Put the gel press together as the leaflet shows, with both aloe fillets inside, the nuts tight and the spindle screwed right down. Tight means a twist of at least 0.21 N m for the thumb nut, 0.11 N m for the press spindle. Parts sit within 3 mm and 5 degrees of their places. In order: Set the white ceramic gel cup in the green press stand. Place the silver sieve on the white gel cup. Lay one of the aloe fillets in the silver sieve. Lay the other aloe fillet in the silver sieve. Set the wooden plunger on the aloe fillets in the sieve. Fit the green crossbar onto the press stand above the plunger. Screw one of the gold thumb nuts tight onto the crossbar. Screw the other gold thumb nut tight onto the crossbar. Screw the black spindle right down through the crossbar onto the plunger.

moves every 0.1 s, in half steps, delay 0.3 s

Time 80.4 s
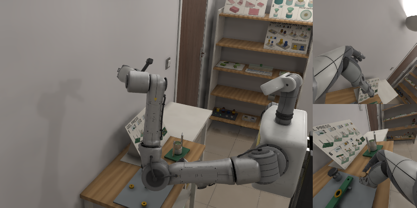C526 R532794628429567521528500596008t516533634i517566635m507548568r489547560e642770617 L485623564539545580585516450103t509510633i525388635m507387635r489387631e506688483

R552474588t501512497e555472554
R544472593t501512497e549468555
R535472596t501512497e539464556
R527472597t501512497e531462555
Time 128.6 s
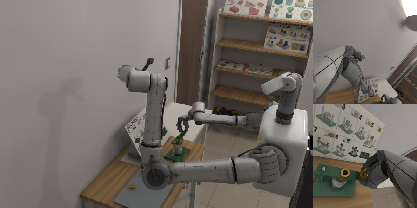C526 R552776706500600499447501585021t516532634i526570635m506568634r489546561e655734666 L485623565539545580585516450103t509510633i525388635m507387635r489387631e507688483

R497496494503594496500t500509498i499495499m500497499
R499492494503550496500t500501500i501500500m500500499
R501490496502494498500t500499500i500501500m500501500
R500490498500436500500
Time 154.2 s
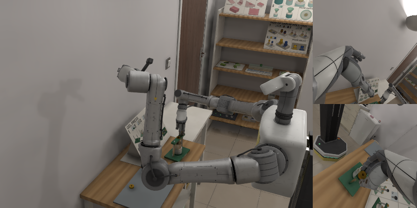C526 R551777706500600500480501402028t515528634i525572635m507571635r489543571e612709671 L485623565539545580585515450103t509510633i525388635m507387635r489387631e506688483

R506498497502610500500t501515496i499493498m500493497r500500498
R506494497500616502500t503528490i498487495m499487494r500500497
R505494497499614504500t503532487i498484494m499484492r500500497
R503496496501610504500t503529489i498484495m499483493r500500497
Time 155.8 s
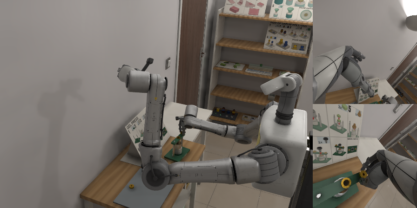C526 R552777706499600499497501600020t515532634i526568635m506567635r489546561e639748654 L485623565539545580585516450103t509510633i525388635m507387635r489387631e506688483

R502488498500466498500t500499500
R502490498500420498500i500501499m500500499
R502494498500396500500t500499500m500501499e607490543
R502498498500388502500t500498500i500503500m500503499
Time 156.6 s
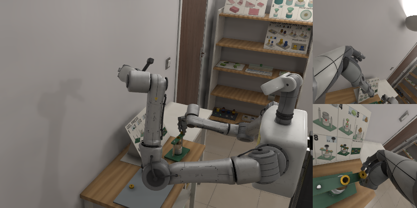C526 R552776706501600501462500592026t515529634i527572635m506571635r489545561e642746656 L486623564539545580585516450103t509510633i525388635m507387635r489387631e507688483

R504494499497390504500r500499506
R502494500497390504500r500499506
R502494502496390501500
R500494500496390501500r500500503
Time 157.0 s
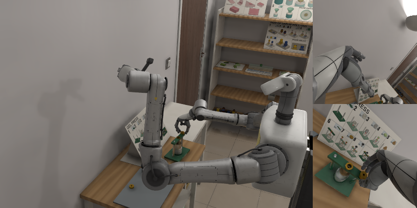C526 R552777706502600501407502537032t515527634i526575635m506575635r489544565e657734667 L485623565539545580585516450103t509510633i525388635m507387635r489387631e506688483

R498492498495390503500
R497492494496388501500
R499494494498388500500
R499492494498394500500
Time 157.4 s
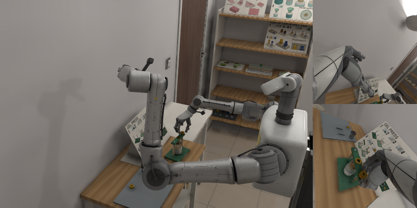C526 R552777707502600501409502459033t515526634i526575636m506575635r489543570e651719675 L485623565539545580585516450103t509510633i525388635m507387635r489387631e506688483

R499492494498428500500
R501492492498470498500
R505494495
hold
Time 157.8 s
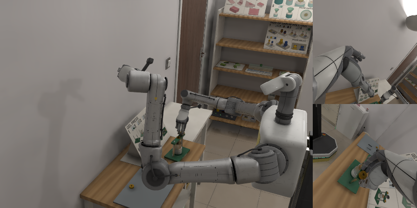C526 R552776707499600501462500408033t515526634i526575636m506575635r489543571e625713674 L485623565539545580585516450103t509510633i525388635m507387635r489387631e506688483

hold
hold
hold
hold
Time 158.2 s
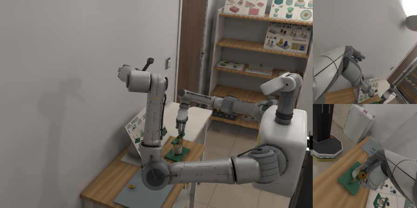C526 R552776707500600500468500405033t515526634i526575636m506575635r489543571e619711673 L486623565539545580585516450103t509510633i525388635m507387635r489387631e506688483

R503498496
hold
hold
hold
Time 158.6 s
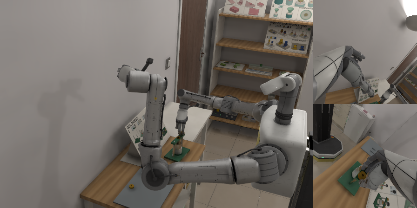C526 R552776706501600500468500405033t515526634i526575636m506575635r489543571e618711673 L485623565539545580585515450103t509510633i525388635m507387635r489387631e506688483

R503498494t500502500i500497500m500499500
R503502494t501505500i500494500m500495500
hold
R503498496500508502500t501504500m500495500
R503498496502544502500t500504499i500497499m500500499
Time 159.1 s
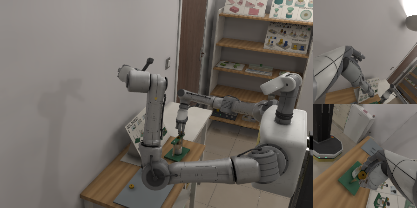C526 R552776707500600500468500405032t515526634i526574636m506575635r489543571e618711673 L485623565539545580585516450103t509510633i525388635m507387635r489387631e506688483

R505498497502582500500t501514496i499493498m500496498r500500498
R506496497500602500500t502524492i498488496m500492496r500500497
R505496497500606502500t502524492i498487496m500490496r500500497
R503496496499606504500t502524492i498485495m500489496r500500497
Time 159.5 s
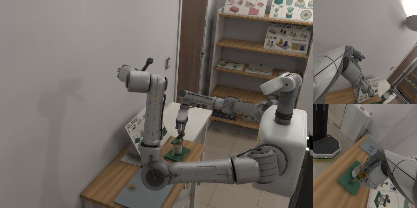C526 R552777707500600501456501410023t515530634i526569636m506569635r489543571e624713674 L485623565539545580585515450103t509510633i525388635m507387635r489387631e506688483

R501496496501606504500t502522493r500500497
R501496496501606504500t501520493i497486495r500500497
R501496496501606504500t501518494i497489497m499491497r500501497
R501496496502606502500t501515495i497491497m499493497r500501497e506574456
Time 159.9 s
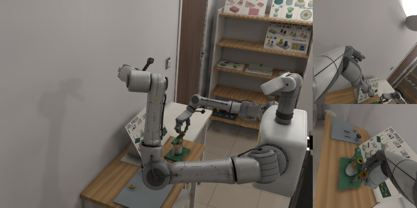C526 R552777707502600500407502464020t516533633i527569635m507569634r489544568e650719675 L486623565539545580585516450103t509510633i525388635m507387635r489387631e507688483

R501496496502606502500t501513497i498492498m500494498r500501497
R501498496504606501500t500511497i498492498m500495498r500501497
R501498496504606501500t500510497
R502498498502608498500t500509497i498493498m500495498r500501499
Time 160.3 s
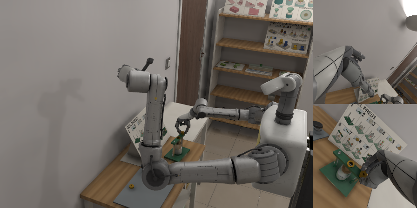C526 R552777706501600499408501538020t516533634i526568636m506569634r489544564e660728670 L485623565539545580585516450103t509510633i525388635m507387635r489387631e506688483

R500498498502608498500t500508498i498494498m500496499r500501499
R502498498503608496500t500509498i498493498
R501496496503600496500t500509498i499494498e382510463
R501492496501564496500t500504499i500498500m500500499
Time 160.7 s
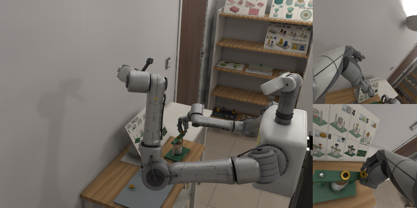C526 R552777706499600499460500592021t516532634i526568636m507569634r489545561e648743659 L485623564539545580585516450103t509510633i525388635m507387635r489387631e506688483

R501490496501518496500t500501500i500501500m500502500r500499501
R502490498502458498500t500499500
R504492499502412500500i500501500m500501500
R504494499500390500500t500499500i500501500m500501500e609472545
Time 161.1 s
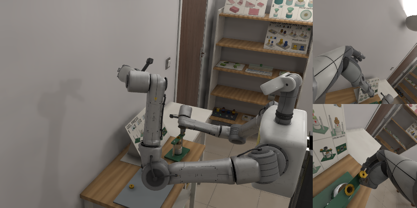C526 R552777706499600500524501597021t515531634i527568636m507569634r489546560e629747652 L485623565539545580585515450103t509510633i525388635m507387635r489387631e506688483

R504496499500392500500t500497500i500503500m500503500
R502498498500430502500i500504500m500503500
Ri500503500
Ri500502500r500500502
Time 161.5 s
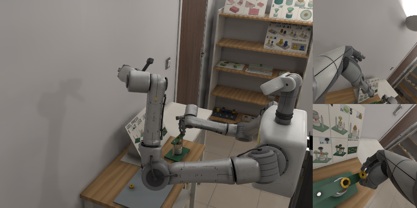C526 R552776706501600501474500597025t515530634i527571636m507570634r489545561e643744657 L486623564539545580585516450103t509510633i525388635m507387635r489387631e506688483

R499496496500498502500i499502500m500501501r500499506
Rt500499500m500501501
Ri499501500m500501501r500499506
Rm500501500r500499505
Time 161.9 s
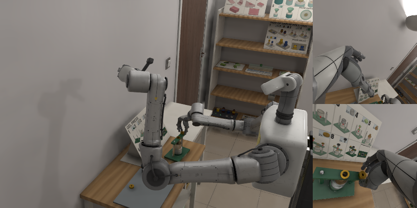C526 R552776706500600501446500584030t515527634i527574636m507573634r489545561e651741661 L485623565539545580585515450103t509510633i525388635m507387635r489387631e507688483

hold
R502498500
R502498500r500500501
hold
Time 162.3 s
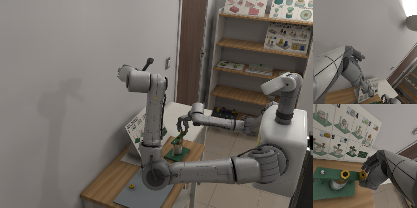C526 R552776706500600501445499584032t515527634i525576636m507575635r489544569e652741661 L485623565539545580585516450103t509510633i525388635m507387635r489387631e506688483

hold
R500502498t501503500i500495499m500497500
R498506498498502500500t501507500i500491499m500493500
Rt502510500i500489500m500490500
R501500496t500501500i500496500m500495500
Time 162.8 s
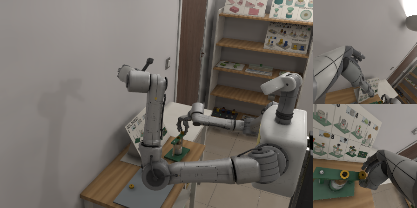C526 R552776707500600500445499584033t515526634i525576636m507575635r489543571e652741661 L485623565539545580585516450103t509510633i525388635m507387635r489387631e507688483

Rt500498500i500501500m500495500
Rt502517495i499491497m500493497r500500499
Rt504534487i497483494m499486493r500500497
R501498496500502500500t506545479i496477491m499480489
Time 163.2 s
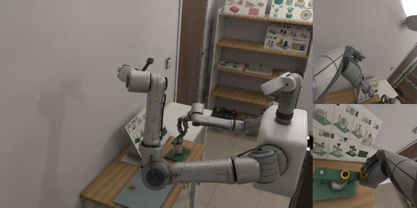C526 R552777707500600500446500584023t515530635i526569636m507568636r489543571e651741661 L485623565539545580585516450103t509510633i525388635m507387635r489387631e507688483

R501496496500516500500t504537484i497481493m499484492r500500497
R500496498500530500500t504535485r500500497
R501496496502536498500t505539482i497479492m498482491r500500497
R501498496502538498500t505543479i496478491m498480490r500500497
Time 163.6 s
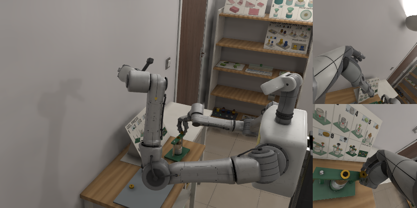C526 R552777707500600499447500585019t516532634i525568635m508567635r489543568e651741661 L485623565539545580585516450103t509510633i525388635m507387635r489387631e507688483

R500498498500540500500t505542480i496479491r500501497
R500496498500540500500t505541481m499482491r500501497
R498496498500542498500t505540481m501485492r500501497e451504489
R498496498500542498500t504538482i495480492
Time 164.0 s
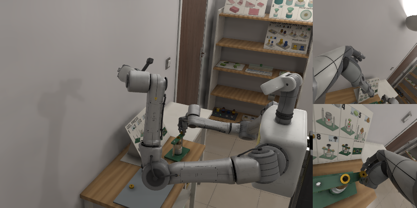C526 R552777706500600500471500596017t516533634i527567635m505565634r489543565e645744658 L485623565539545580585516450103t509510633i525388635m507387635r489387631e507688483

R498498498502540498500t504537483m501486493r500501498
R498496498502540500500t504537484i495481493
R500496498500542500500t504537484r500502499
R498498500500540500500t504536485
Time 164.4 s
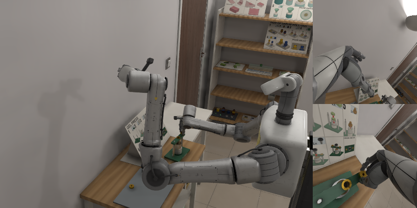C526 R552777706500600499499501600017t516533634i527567635m505565634r489545561e637746655 L485623565539545580585516450103t509510633i525388635m507387635r489387631e506688483

R498498498500526498500t504535485m499485493
Rt504535485i496482493
Rt504534485
Rt504535485m499483492
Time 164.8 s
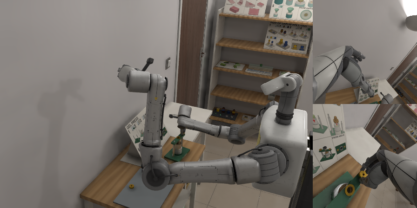C526 R552777706499600500525501597018t516532634i527566635m507568635r489547560e628747651 L485623564539545580585516450103t509510633i525388635m507387635r489387631e507688483

Rt504535485
Rt504535485
Rt501519494i497491497m499491496
Rt500499500i500499500m500499500
